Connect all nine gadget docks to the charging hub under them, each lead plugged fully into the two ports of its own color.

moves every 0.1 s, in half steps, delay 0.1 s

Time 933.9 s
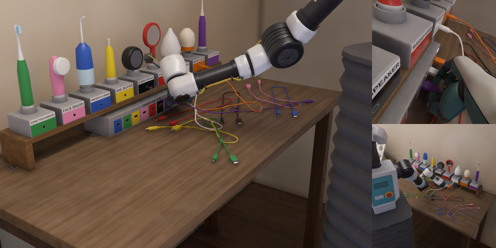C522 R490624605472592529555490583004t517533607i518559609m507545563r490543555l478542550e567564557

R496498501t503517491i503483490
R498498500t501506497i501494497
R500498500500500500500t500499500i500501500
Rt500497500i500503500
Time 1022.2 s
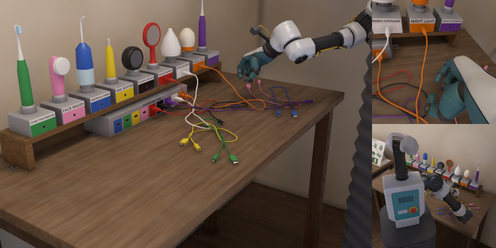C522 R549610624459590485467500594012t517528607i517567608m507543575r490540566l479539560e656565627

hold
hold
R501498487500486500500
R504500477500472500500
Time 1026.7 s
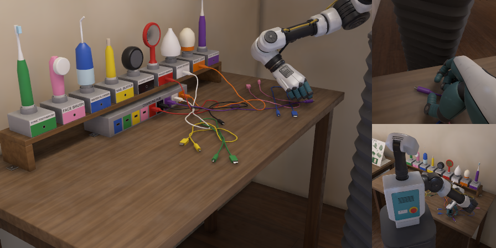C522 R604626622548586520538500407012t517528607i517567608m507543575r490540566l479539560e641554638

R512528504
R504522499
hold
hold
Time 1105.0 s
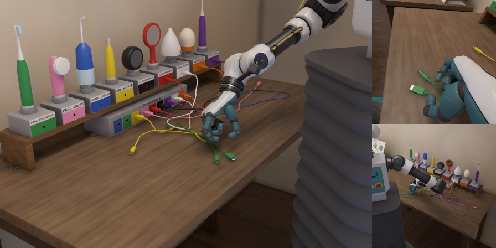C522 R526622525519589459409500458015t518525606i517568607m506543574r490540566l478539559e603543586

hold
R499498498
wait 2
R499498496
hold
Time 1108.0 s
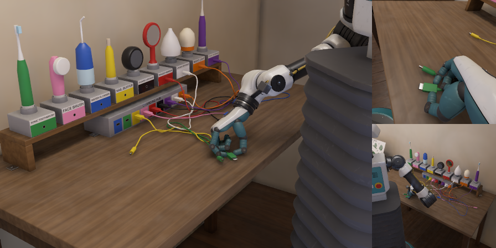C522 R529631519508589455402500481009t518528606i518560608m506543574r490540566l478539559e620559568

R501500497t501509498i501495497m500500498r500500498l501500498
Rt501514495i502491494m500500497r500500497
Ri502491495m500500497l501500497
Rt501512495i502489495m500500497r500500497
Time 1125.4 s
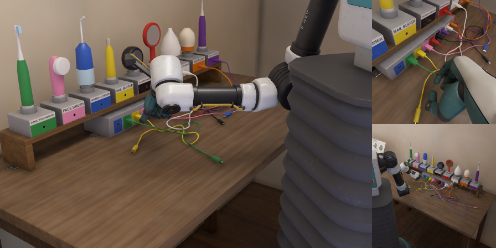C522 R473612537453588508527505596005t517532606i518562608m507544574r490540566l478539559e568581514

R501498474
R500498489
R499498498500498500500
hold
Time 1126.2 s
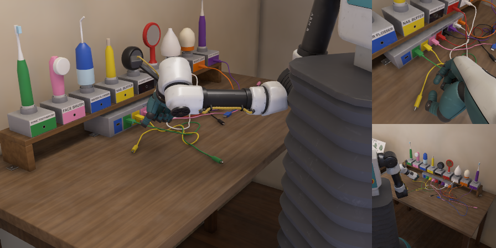C522 R474612535451587505522507597005t517532606i518562608m507544574r490540566l478539559e571582513

R502498499 B498497464
B497495453
B497494444
B497494435
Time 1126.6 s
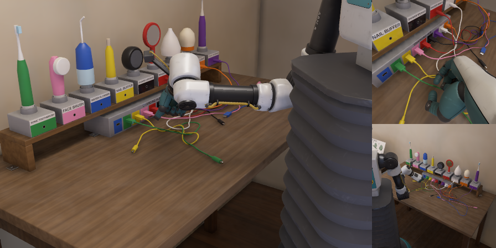C522 R486612553452587512535507594005t517532606i518562608m507544574r490540566l478539559e580582518

B496494428
B496493425
B496493423
B496493422
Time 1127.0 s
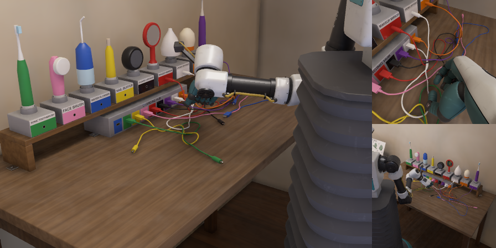C522 R508612575455587521552507585005t517532606i518562608m507544574r490540566l478539559e590582522

B496493425
B496493429
B496494435
B497495444
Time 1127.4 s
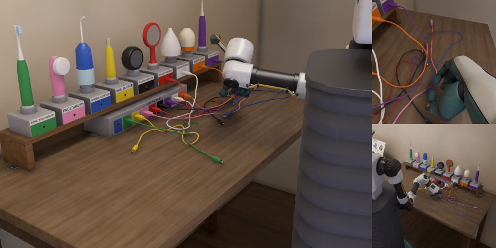C522 R540612596461587531571507570005t517532606i518562608m507544574r490540566l478539559e610582525

B497496453
B498497464
B499498476
B500499488
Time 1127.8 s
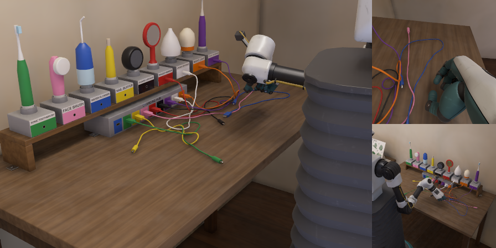C522 R557612603465587535579507561005t517532606i518562608m507544574r490540566l478539559e618582524

hold
hold
hold
hold
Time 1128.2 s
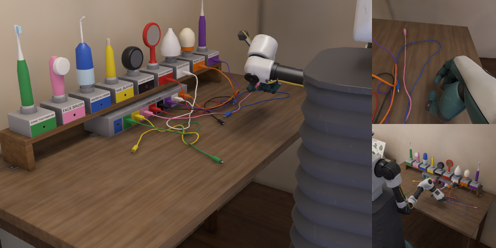C522 R557612603465587535579507561005t517532606i518562608m507544574r490540566l478539559e618582524

hold
R478498499501488503500
R454498500501472507500
R432498499500458512500
R418498500499450513500
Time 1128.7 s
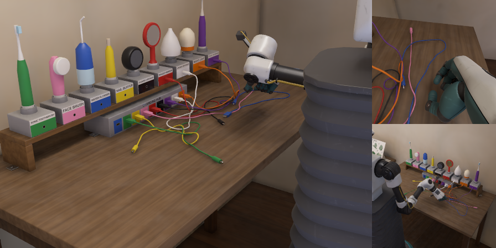C522 R553612604461586532573508567005t517532606i518562608m507544574r490540566l478539559e617582524

R409500502499446513500
R409502504498446512500
R410512510498450512500
R417524513497460510500
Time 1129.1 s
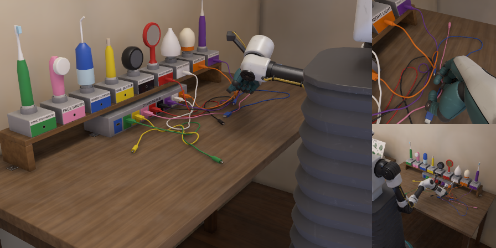C522 R535613604445582514544514589005t517532606i518562608m507544574r490540566l478539559e615581526

R438532516497478505500
R459532516
R482520508499498502500
R495506502
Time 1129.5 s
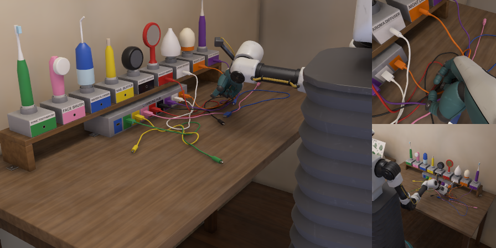C522 R522619607440580502526517595005t517532606i518562608m507544574r490540566l478539559e607579531

hold
hold
hold
hold
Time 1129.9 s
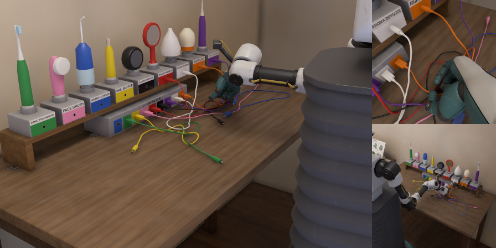C522 R521620607440580502526518595005t517532606i518562608m507544574r490540566l478539559e607579531

hold
R501496498
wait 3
R483498509500504500500
R466500520500506500500
R453502527502508501500
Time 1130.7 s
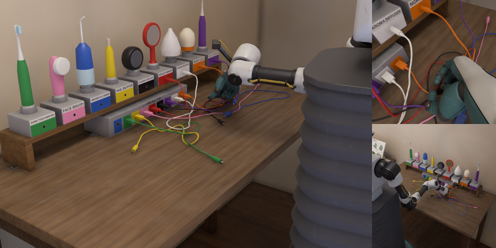C522 R519620608440580503527518595005t517532606i518562608m507544574r490540566l478539559e605579531

R451506530502510501500
R454504529500510500500
R458504527
R468504521501504498500
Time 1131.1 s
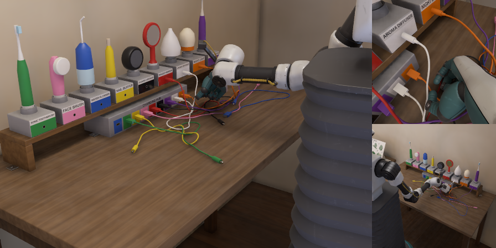C522 R510622615440580506533518593005t517532606i518562608m507544574r490540566l478539559e593575535

R474504518
R480504512
R483504509
R491500504
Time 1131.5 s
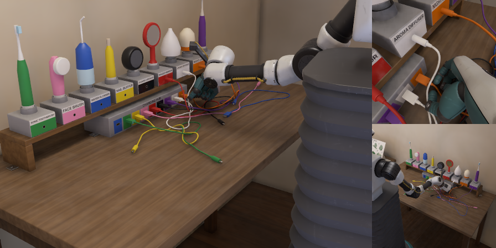C522 R504624619440580507534517592006t517532606i518562608m507544574r490540566l478539559e585570538

R497498501
hold
Rt500504500i501495500
hold
Rt500504500i500495500
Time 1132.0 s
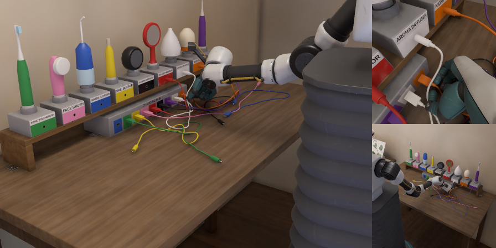C522 R504624619440580507534517592003t517534606i518560608m507544574r490540566l478539559e583569539

Ri500494500
hold
Rt500497500i500499499
Rt501501499i501496498r500500499l501500500
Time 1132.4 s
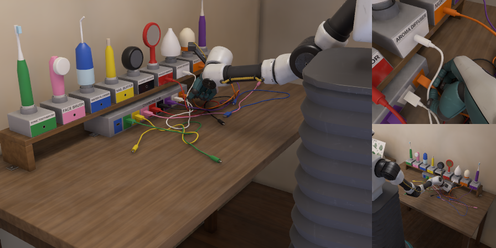C522 R504624619440580507534517592000t517536606i518555609m507544574r490540566l478539559e583569539

Rt501505497i501493496m500500497r500500497l501500498
Rt501510495i502490494
Ri502491495m500500497r500500497l501500497
R499494497t501508496m500500497r500500497
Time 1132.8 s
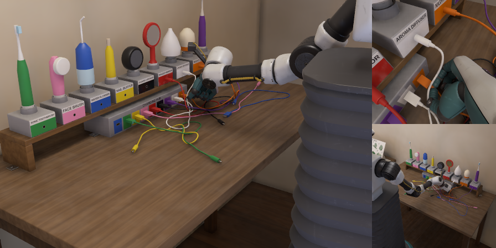C522 R504625619440580507534517592000t518538605i519553607m507544571r490540564l479539557e583569539

R498494499m500500497r500500497l500500498
R493494501m500500497r500500497l500500498
R487494502i500492496m500500497r500500497l500500498
R482492504m500500497l500501498
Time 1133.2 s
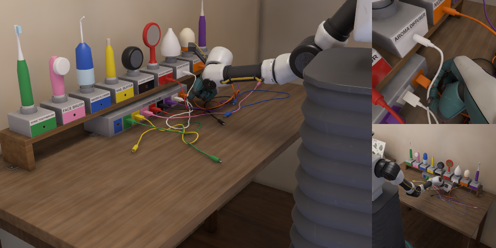C522 R504625620441580507535517592000t518538605i522552607m507544567r490540560l479540554e582568539

R478490506m500500497r500501497l500501498
R474486506t500508497m500500497l500501498
R473484503503498504500m500501498l500501498
Rm500501498r499501499
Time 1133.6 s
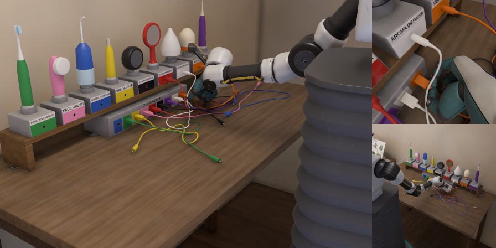C522 R505626620441581508536518592000t519537605i523550606m507544564r491541557l479541552e581567539

Rl500501499
Rr499502499
hold
R478486499t499505498i497498498m500500503r500500501l500499501
R483486498t499499501i496506501m500499506r500499503l501498505
R489488496t499494502i496511501m500497509r500498508
R498492495t500493503i498511501m499499508r500499505l501498507
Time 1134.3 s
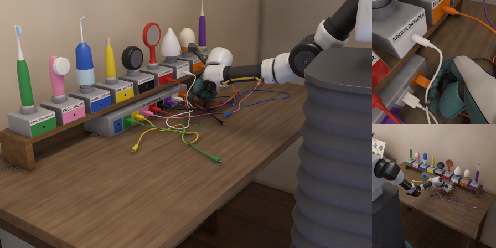C522 R504625620440580508535518592000t518538604i520553606m507544565r490542557l478541552e582568539

R503494495t500493502i498509502m499500506
R510492494i498507502r500500502
R521486487t499497500r500500502
R534478476t500499500i500499500r500500502
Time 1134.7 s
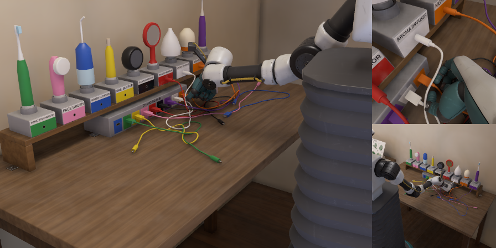C522 R504624619440579508534517592008t518530607i518564608m506543574r490540563l479539559e583569538

R555472459t500501500r500500502
R572466448
R588466453502494497500t500502499i500498499
R600468468502484492500i500499499
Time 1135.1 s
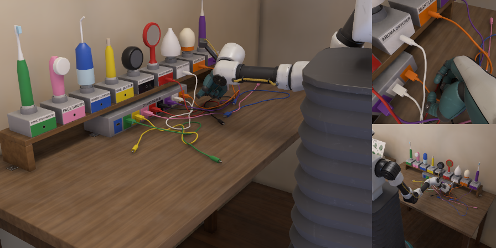C522 R514620612440580508535517592008t518530607i518564608m506543574r490540566l479539559e596576533

R602476506505470487500t500502499i501497499m500500499
R601482540510458483500t500501500i500498500m501500500
R598484563513452480500t500502499i500497499
R596486569513452480500t500499500i499500500m500500501
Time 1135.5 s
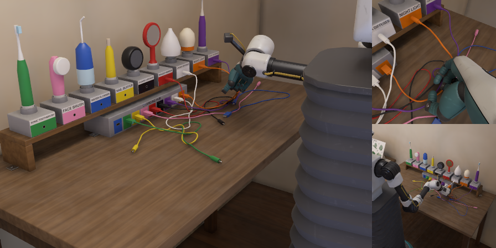C522 R537615613447585499514510598005t518532606i518562608m506543574r490540566l479539559e626576542

R589490574512452482500t500500501
R579494580512454486500t500499501i500501501
R563500592509456491500
R548506600505462496500
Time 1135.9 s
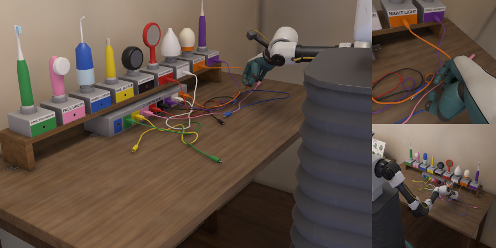C522 R553614627458591492485502599005t518532607i518562608m506543574r490540566l479539559e641565555

R531512597503468499500
R520516589502474501500
R503520568502482501500
R487526543500490500500
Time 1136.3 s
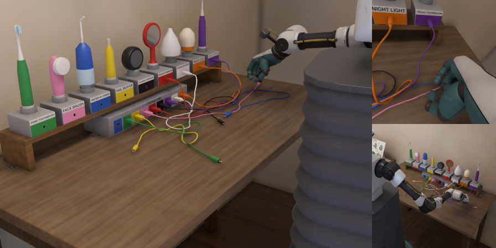C522 R561617646462591485463500593006t518532607i518562608m506543574r490540566l479539559e636556567

R480526516
R485512503
hold
hold
